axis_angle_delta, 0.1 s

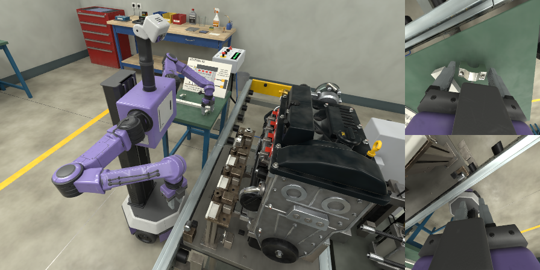R 318 -411 175, 0 0 -100, -50 -86 0, 30. L 253 535 26, 0 0 -100, -63 -78 0, 78. Base. Camera 508 -872 920, -16 77 -62, 97 23 5

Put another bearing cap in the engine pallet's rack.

right position: 0.0 0.0 0.0
left position: 0.0 0.0 0.0; gripper: 3.8
base: 0.0 0.0 0.0
